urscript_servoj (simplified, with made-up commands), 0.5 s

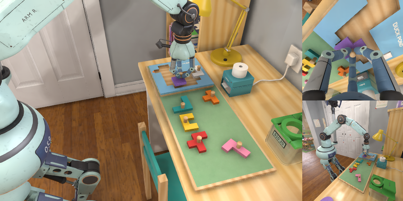R joints -20 44 77 -5 49 -5, 540 203 69, 1 0 -100, 89 47 0, 7, tips 0 -12 145, 11 6 145, -10 5 145. Torso joints 202. Base. Camera 324 -545 641, 9 73 -68, 99 -16 -4
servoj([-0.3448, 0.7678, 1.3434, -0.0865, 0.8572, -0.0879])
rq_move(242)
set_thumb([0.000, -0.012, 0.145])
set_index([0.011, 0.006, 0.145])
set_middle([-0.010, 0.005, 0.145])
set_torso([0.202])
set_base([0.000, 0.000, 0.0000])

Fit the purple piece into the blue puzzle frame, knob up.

servoj([-0.3411, 0.7966, 1.3190, -0.0804, 0.8676, -0.0948])
rq_move(255)
set_thumb([0.000, 0.003, 0.138])
set_index([-0.008, -0.004, 0.133])
set_middle([0.008, -0.004, 0.133])
